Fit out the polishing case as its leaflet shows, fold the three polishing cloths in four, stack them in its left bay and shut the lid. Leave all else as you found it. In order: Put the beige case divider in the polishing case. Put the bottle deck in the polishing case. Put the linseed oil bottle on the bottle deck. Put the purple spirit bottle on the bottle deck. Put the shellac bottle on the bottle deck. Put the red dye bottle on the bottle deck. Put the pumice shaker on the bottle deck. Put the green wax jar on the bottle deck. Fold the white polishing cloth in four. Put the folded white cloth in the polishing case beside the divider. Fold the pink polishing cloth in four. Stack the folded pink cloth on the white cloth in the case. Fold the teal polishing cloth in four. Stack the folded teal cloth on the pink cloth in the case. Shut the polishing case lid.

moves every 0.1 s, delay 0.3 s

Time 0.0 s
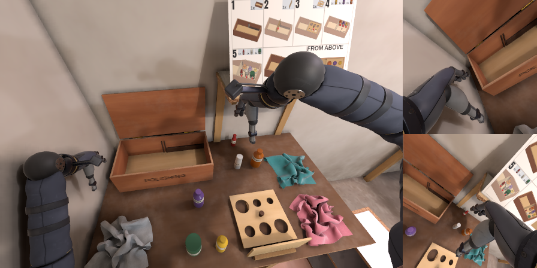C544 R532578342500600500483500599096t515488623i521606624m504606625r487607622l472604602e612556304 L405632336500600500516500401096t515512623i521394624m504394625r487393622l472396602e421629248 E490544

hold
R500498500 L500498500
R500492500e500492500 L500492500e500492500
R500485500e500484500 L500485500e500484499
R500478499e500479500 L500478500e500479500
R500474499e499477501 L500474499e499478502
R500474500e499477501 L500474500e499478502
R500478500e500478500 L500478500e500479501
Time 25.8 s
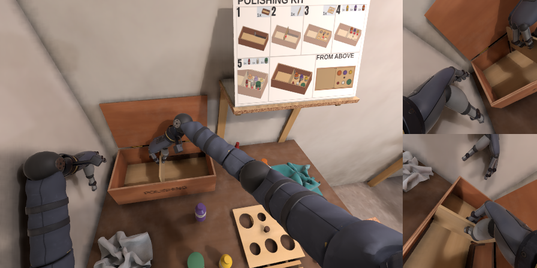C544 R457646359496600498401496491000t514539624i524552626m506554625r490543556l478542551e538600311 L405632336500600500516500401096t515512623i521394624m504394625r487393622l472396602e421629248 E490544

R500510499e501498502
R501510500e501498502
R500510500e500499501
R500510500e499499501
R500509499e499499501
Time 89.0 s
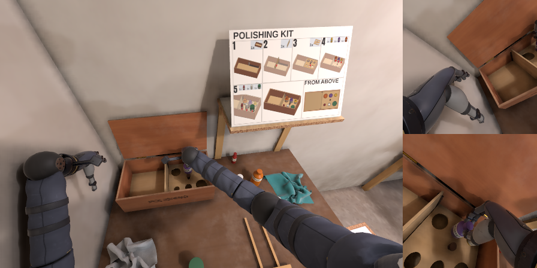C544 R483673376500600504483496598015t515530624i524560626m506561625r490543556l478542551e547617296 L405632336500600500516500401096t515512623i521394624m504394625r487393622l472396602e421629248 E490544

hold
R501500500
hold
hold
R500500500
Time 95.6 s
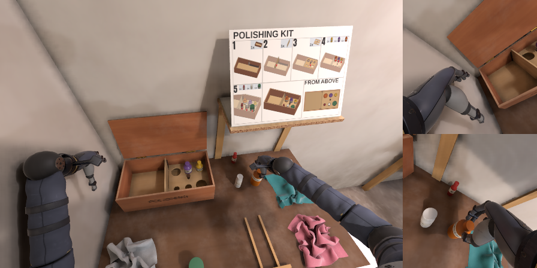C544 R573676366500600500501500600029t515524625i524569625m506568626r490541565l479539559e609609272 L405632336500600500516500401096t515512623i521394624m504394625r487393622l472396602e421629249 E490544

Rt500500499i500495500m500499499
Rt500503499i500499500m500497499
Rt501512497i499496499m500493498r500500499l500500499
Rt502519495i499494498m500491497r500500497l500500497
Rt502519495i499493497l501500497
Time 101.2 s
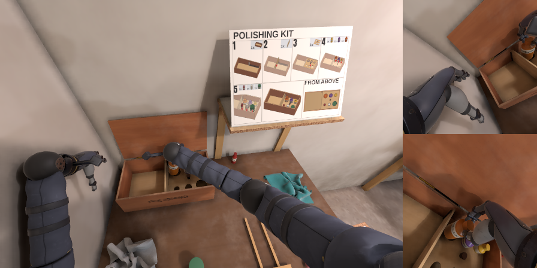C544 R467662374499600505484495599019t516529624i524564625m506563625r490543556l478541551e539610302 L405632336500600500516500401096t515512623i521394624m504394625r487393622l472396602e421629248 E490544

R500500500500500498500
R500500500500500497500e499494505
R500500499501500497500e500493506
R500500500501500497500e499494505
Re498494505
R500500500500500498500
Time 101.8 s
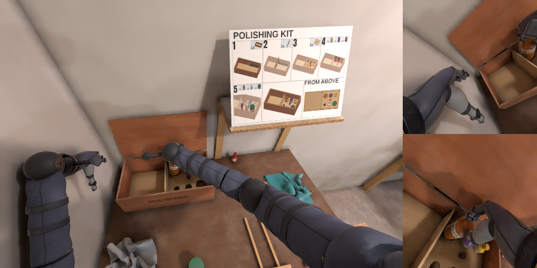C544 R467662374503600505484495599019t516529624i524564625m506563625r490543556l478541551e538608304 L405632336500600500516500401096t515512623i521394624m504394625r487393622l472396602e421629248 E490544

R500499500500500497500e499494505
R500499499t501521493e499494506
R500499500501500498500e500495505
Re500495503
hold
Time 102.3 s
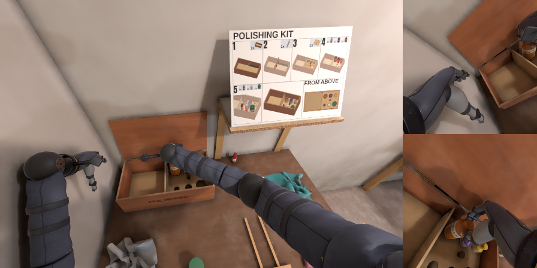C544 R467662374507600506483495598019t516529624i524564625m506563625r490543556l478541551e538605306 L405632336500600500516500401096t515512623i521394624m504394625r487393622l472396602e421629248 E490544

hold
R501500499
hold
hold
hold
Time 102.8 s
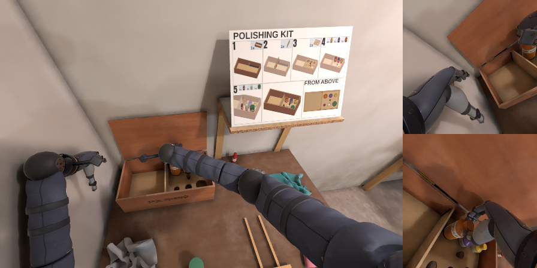C544 R467663374509599507483495598019t515529624i524564625m506563625r490543556l478541551e538604307 L405632336500600500516500401096t515512623i521394624m504394625r487393622l472396602e421629248 E490544

R500500500
R499500501
hold
R500499500
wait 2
R500500500
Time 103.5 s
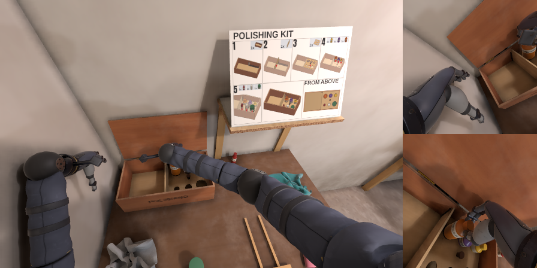C544 R467663374509599507483495598019t515529624i524564625m506563625r490543556l478541551e537604307 L405632336500600500516500401096t515512623i521394624m504394625r487393622l472396602e421629248 E490544

R500501500e500496504
R499502499e500495505
R500503500e500496504
R500503500
R501503500
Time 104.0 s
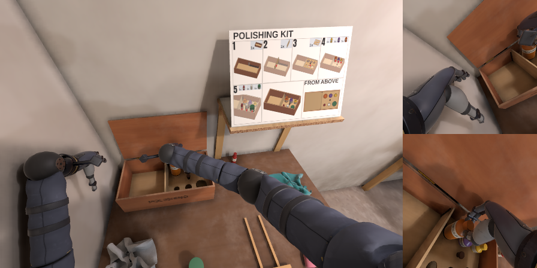C544 R467664374509599507483495598019t515529624i524564625m506563625r490543556l478541551e537603308 L405632336500600500516500401096t515512623i521394624m504394625r487393622l472396602e421629248 E490544

R500503499
R500502499e500496503
R500501500e500494504
Re500495504
R500500500
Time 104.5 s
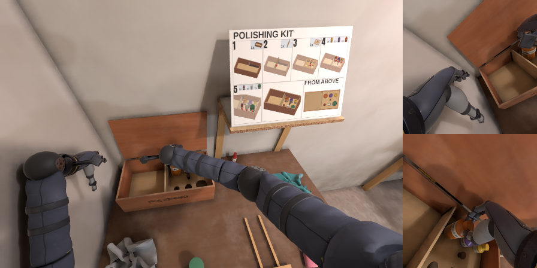C544 R467666374509599507483495598019t515529624i524564625m506563625r490543556l478541551e537602309 L405632336500600500516500401096t515512623i521394624m504394625r487393622l472396602e421629248 E490544

hold
hold
R500501499
R500503499
R500505500
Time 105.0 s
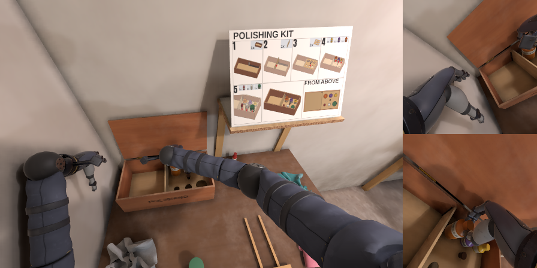C544 R467666374509599507483495598019t515529624i524564625m506563625r490543556l478541551e537601310 L405632336500600500516500401096t515512623i521394624m504394625r487393622l472396602e421629248 E490544

R500506500e498497502
R500507499e498496503
R500506500t503520494i498486495e497497502
R500507499e497498500
R500507500e497498501
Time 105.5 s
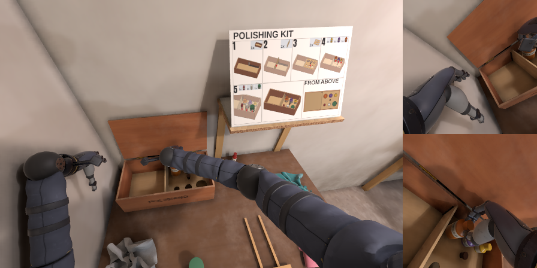C544 R467669374509599507483495598019t515529624i524564625m506563625r490543556l478541551e536600310 L405632336500600500516500401096t515512623i521394624m504394625r487393622l472396602e421629248 E490544

R501506500e498497502
R501505500e497497502
R500503500
R500502499
R500501499
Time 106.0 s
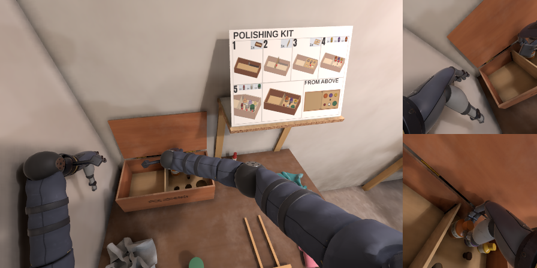C544 R467673374509599507483495598019t515529624i524563625m506563625r490543556l478541551e535599310 L405632336500600500516500401096t515512623i521394624m504394625r487393622l472396602e421629248 E490544

hold
hold
hold
R500500500t501511497i499493498m500495498
Rt500501500i500499500m500499500
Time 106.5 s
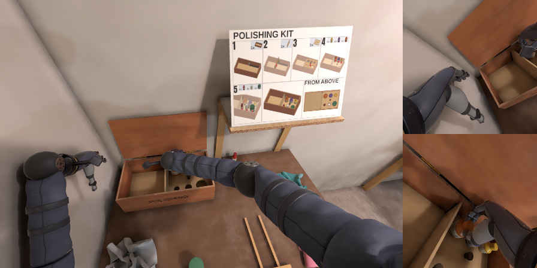C544 R467674374509599507483495598019t515529624i524563625m506563625r490543556l478541551e534599310 L405632336500600500516500401096t515512623i521394624m504394625r487393622l472396602e421629248 E490544

Rt500499500i500502500m500502500
Rt500498500i500503500m500503500
Rt500497500i500504500m500504500
Rt500493500i500507500m500508500r500499502l500499502
Rm500507500r500497503l501497503
Rt500496500i499504500m500505500r500498506l500498505
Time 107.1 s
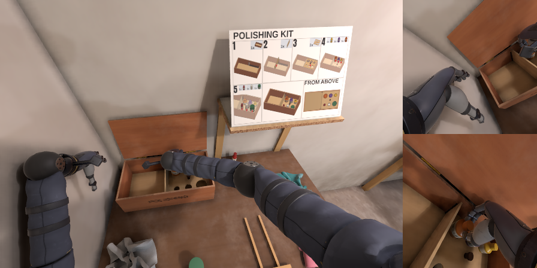C544 R467674374509599507483495598026t515526625i524567625m507566625r490543556l478541551e534599310 L405632336500600500516500401096t515512623i521394624m504394625r487393622l472396602e421629248 E490544

Rr500499504
Rl500500502
Rr500500502l501500502
Rm500502501r500500502
Rr500500502l501500502
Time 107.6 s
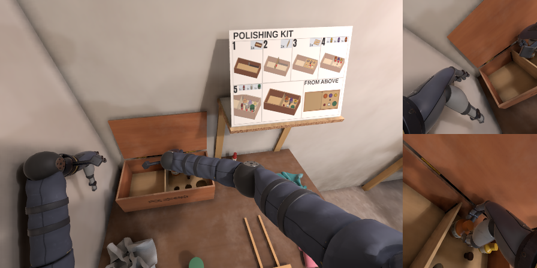C544 R467674374509599507483495598038t515520625i523573625m507572625r490540563l479539557e534599310 L405632336500600500516500401096t515512623i521394624m504394625r487393622l472396602e421629249 E490544

Rr500500502l500500502
Rr500500502
Rm499502500r500500502
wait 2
R501492500t500504500i500499500m500499500
R502482500t501511498i500495499m500495498r500500498l501500499
R507474498t502518496i499491498m500490497r500500497l501500497
R515473494500500501500t502522494i499489498m500488497r500500497
R528482490501500503500t500498501i500501501m500501501r500500502l500500501
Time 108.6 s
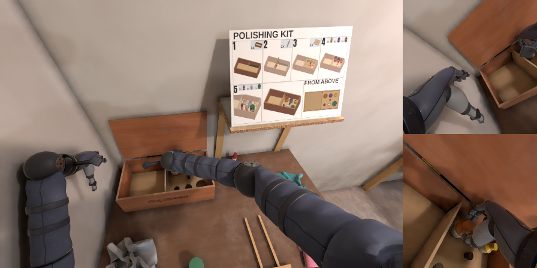C544 R467672374509599507483494598036t515522625i523572625m506573625r490540566l478539559e536598311 L405632336500600500516500401096t515512623i521394624m504394625r487393622l472396602e421629248 E490544

R537493486502500504500t499487503r500500502e552503503
R542498484502500504500r500500502
R542499485502500503500r500500501l500500501
R541500485502500503500
R540499485502500503500
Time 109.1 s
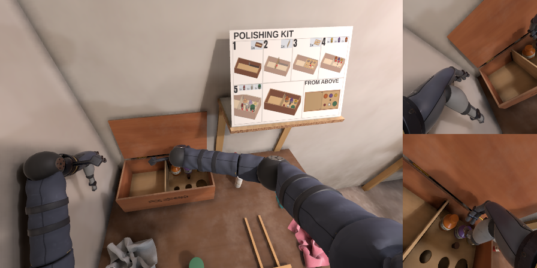C544 R480662370504599510483491598024t516529624i523568625m506568624r490540565l479539559e560598314 L405632336500600500516500401096t515512623i521394624m504394625r487393622l472396602e421629249 E490544

R541500489502500503500e545496488
R542501496503499503500e542493488
R542502503503499502500e538492488
R542502508504500501500e533492488
R541502511504500501500
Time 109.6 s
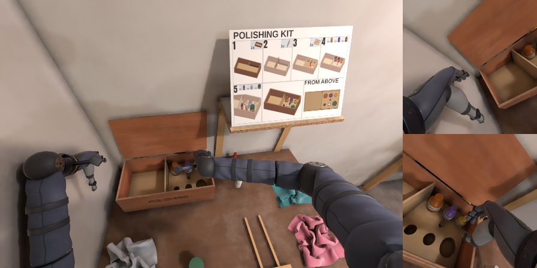C544 R502662363499599514484485598029t515525624i523569625m506569625r490540566l479539559e584598308 L405632336500600500516500401096t515512623i521394624m504394625r487393622l472396602e421629249 E490544

R540503511504500501500
R536502510504500500500
R531502508504500500500
R523501506
R516501505502500500500
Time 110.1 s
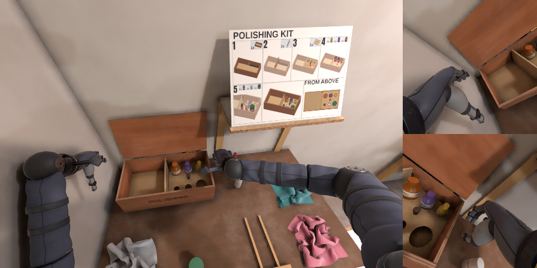C544 R524663368496598522484478596029t515525624i523569625m506569625r490540566l479539559e600594300 L405632336500600500516500401096t515512623i521394624m504394625r487393622l472396602e421629248 E490544

R509500503
Re501497501
hold
hold
R503502503
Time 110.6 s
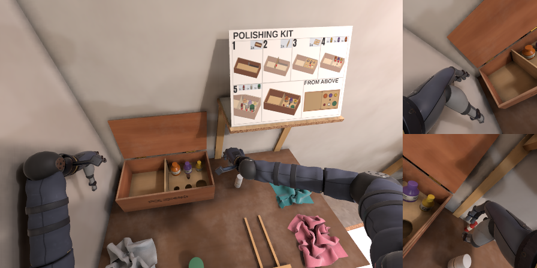C544 R533663371496597526484474595029t515525624i523569625m506569625r490540566l479539559e604592298 L405632336500600500516500401096t515512623i521394624m504394625r487393622l472396602e421629248 E490544

R506504507
R510505512
R513506515
R515507516
R515507515
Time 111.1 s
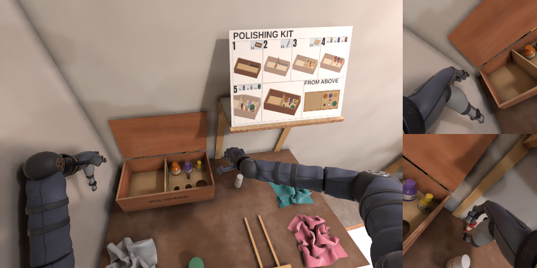C544 R535665373496597525484474595029t515525624i523569625m506569625r490540566l479539559e604592298 L405632336500600500516500401096t515512623i521394624m504394625r487393622l472396602e421629248 E490544

R515507515
R515507516
R514507516
R513507517
R510506518
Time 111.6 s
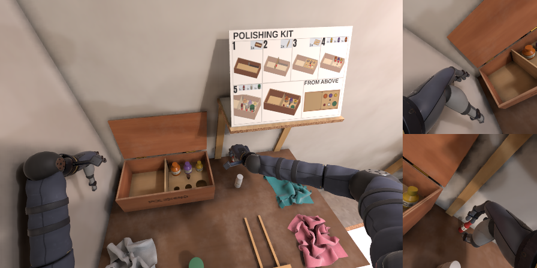C544 R543668381496597525484474595029t515525624i523569625m506569625r490540566l479539559e604592299 L405632336500600500516500401096t515512623i521394624m504394625r487393622l472396602e421629248 E490544

R506506520e489499510
R503505521
R501506521
R501510517
R500515512
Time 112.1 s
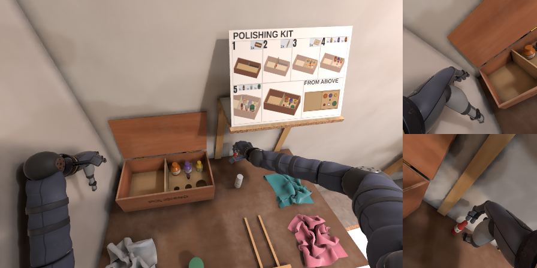C544 R548672391496597525484474595029t515525624i523569625m506569625r490540566l479539559e599592303 L405632336500600500516500401096t515512623i521394624m504394625r487393622l472396602e420629249 E490544

R500517507
R500516503
R500512500
R500508500
R500505500
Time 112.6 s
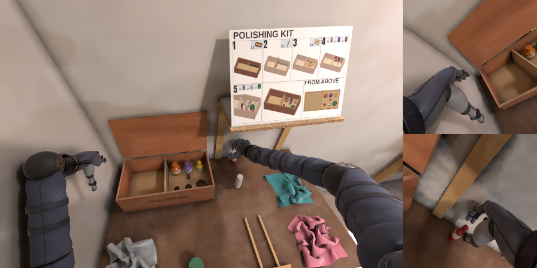C544 R548679398496597525484475595029t515525624i523569625m506569625r490540566l479539559e590596305 L405632336500600500516500401096t515512623i521394624m504394625r487393622l472396602e421629248 E490544

R500502500
hold
hold
hold
Rt500504500i500495500m501496500
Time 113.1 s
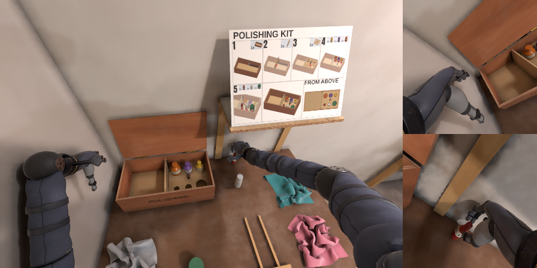C544 R548682398496597526484474595029t515525624i523569625m506569625r490540566l479539559e589598305 L405632336500600500516500401096t515512623i521394624m504394625r487393622l472396602e421629249 E490544

hold
Rt500504500i500495500
Rt500503501i500495500m500496501
Rt500503501i500495500m500496501
Rt500504500i500495500m500495500
Rt499506500i500495500m500494500
Rt499502500i500499500m500494500
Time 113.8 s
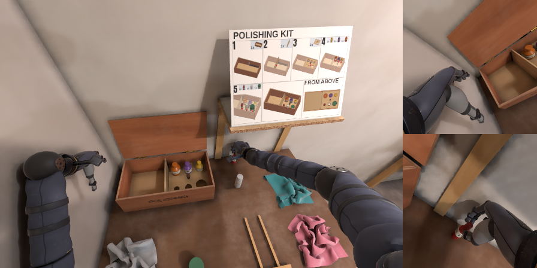C544 R548682398496597526484474595018t516529625i523561626m507563625r490540566l479539559e589598305 L405632336500600500516500401096t515512623i521394624m504394625r487393622l472396602e421629249 E490544

Rt500504499i500498499m499499499
Rt501509497i499496498m499498498r500500499l500501499
Rt501512496i499495498m499497497r500500497l501500497
Rm500496498l501500497
Ri499494498m500495498r500500497l501501497
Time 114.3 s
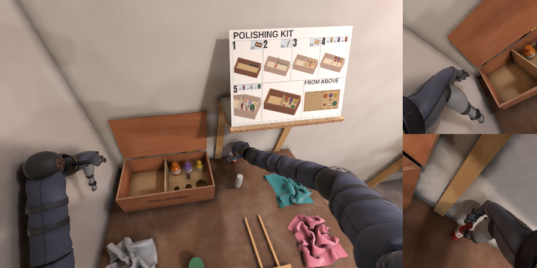C544 R548682398496597526484474595013t515531625i524558626m506559626r490540566l479539559e589598305 L405632336500600500516500401096t515512623i521394624m504394625r487393622l472396602e421629249 E490544

Rr500500497l501500497
Rr500500497l500500498
Rt501511497r500500497l500500498
Rr500500497l500500498
R500495499t501512497m500495498l500501498
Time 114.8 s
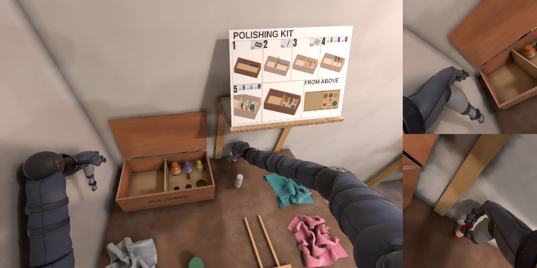C544 R548682398496597526484474595011t515533624i524558625m506559625r490540561l479539555e589598305 L405632336500600500516500401096t515512623i521394624m504394625r487393622l472396602e421629249 E490544

R500488497i499494498r500501498
R498481490l500501499
R492478480t501512496l500501499e522487495
R489477473t501513496i499493498m500494498r499501499
R487479470t501514496l500501499
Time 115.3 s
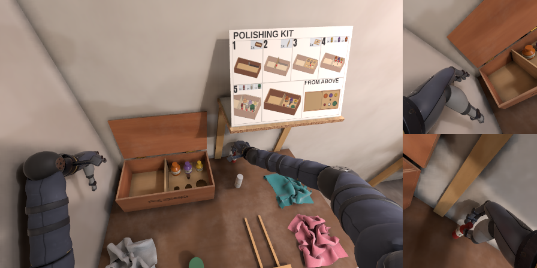C544 R548679397496597526484474595011t515533625i524558625m506559625r490540558l479540552e593596304 L405632336500600500516500401096t515512623i521394624m504394625r487393622l472396602e421629248 E490544

R486481469r500501499
R486481469r500502499
R486481469499498501500
R487481469499496501500e515490493
R487482468500495500500e514489494
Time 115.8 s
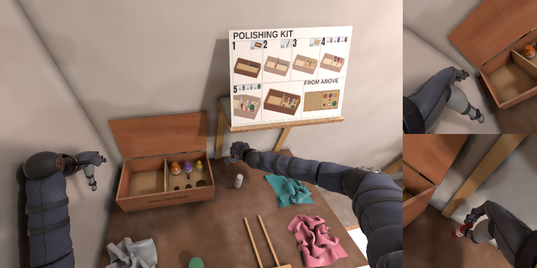C544 R542668383496597526484474595010t515533625i524557625m507559625r490542556l478542551e604592299 L405632336500600500516500401096t515512623i521394624m504394625r487393622l472396602e421629249 E490544

R487482468500495500500
R487483468500494500500
R487483468499494500500
R485483470499494500500
R480484473500493500500
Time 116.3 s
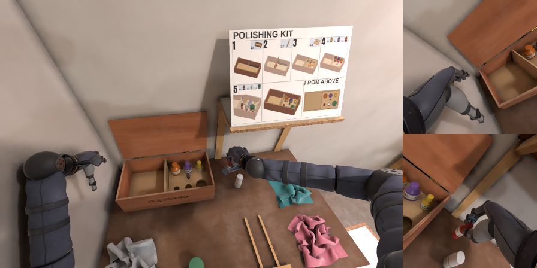C544 R535657365494597525477474594010t515533625i524557625m507559625r490543556l478542551e611587295 L405632336500600500516500401096t515512623i521394624m504394625r487393622l472396602e421629249 E490544

R475486476500491500500
R470487478500490500500
R471488481500490500500e492498510
R475489484499492500500e492498510
R481491487499493500500t502514496e493500507
